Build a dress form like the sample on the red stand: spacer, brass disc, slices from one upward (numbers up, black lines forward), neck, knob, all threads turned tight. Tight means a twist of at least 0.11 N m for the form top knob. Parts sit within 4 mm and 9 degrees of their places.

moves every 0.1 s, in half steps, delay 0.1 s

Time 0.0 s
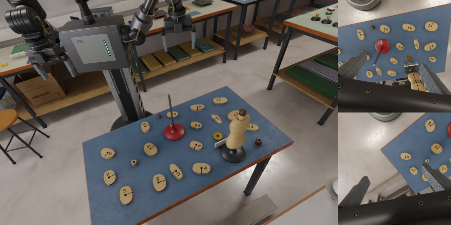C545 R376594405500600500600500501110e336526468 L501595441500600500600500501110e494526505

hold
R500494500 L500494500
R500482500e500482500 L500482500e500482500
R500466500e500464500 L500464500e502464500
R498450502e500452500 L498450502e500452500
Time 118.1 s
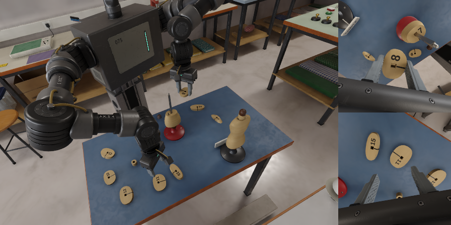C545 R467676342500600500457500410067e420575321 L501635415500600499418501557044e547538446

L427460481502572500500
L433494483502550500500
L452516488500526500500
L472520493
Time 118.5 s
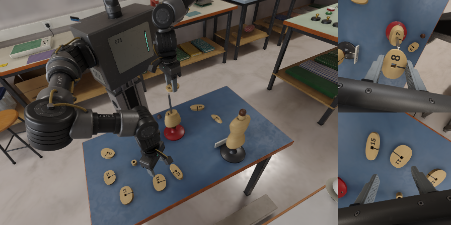C545 R467676342500600500457500410067e420575321 L487626412500600500454500589044e536531441

L488514497500504502500
hold
L498502500
L500500500498498500500
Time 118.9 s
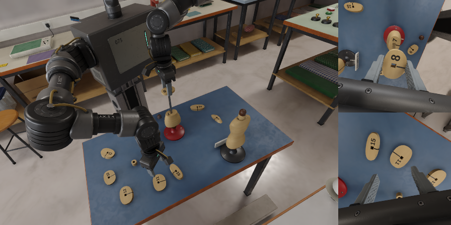C545 R467676342500600500457500410067e420575321 L483629411500600500459500591044e533533437

hold
L500500500
hold
L500506500
L500514502e494506494
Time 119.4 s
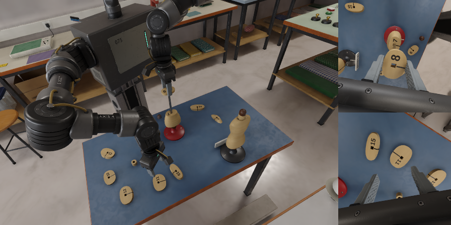C545 R467676342500600500457500410067e420575321 L483629410500600499458501591044e533533437

L500518502e496506494
L500518500
L500518500
L500520500
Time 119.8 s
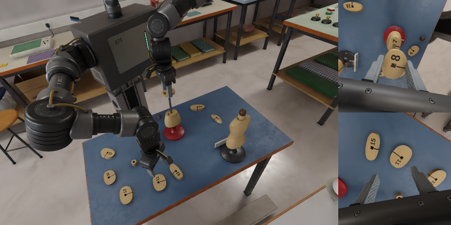C545 R467676342500600500457500410067e420575321 L483632411500600499458500591044e533534436

L500522502
L500524500500500502500
L500528500493500514500
L498530500487500529500
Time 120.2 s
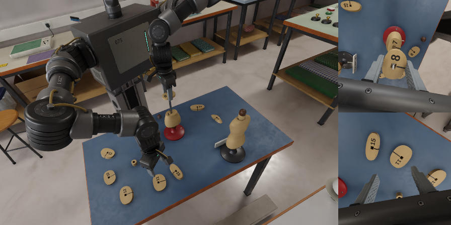C545 R467676342500600500457500410067e420575321 L483636411500600499458500591044e533538434

L498532500482500537500
L500534500482500539500
L500536500482500537500
L500540500482500535500
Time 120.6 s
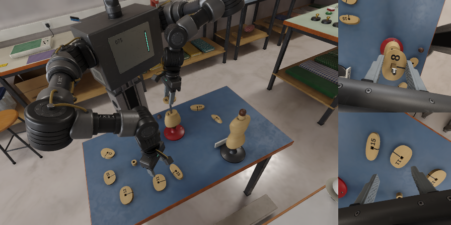C545 R467676342500600500457500410067e420575321 L483643410476597489459500591044e551552441

L502546502487500523500
L502548502493500512500
L502554500e508552502
L500554500e500546494
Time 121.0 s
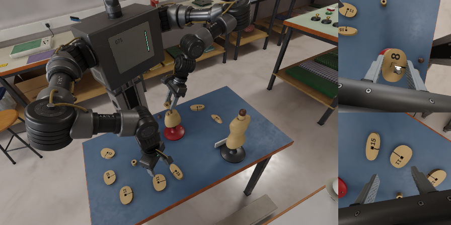C545 R467676342500600500457500410067e420575321 L483652410459589481458501591045e563570451

L500546500500500500500e500536496
L500536502
L500524502
L500514500500500500515
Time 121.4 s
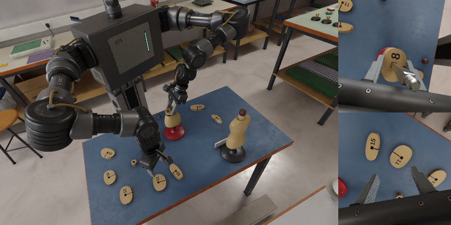C545 R467676342500600500457500410067e420575321 L483662410459589481459500591044e563578450

hold
hold
hold
hold
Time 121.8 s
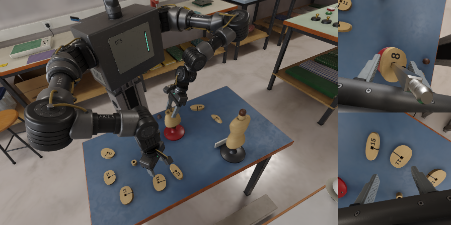C545 R467676342500600500457500410067e420575321 L483663410459589481459500591059e563580450

hold
L510496506
L525494513
L549492526
L572492539
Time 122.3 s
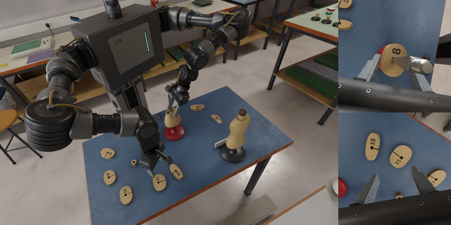C545 R467676342500600500457500410067e420575321 L485663411459589481459500591059e564579453

L594500556502504496500
L607510569504512490500e538476596
L609522573507524480500
L609532573511532470500
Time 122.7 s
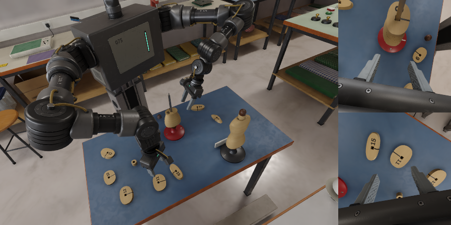C545 R467676342500600500457500410067e420575321 L503663422461590483462500592059e573576471

L603540572512538464500
L599544572510540462500
L583540564506540462500
L566534551504538464500e497496488
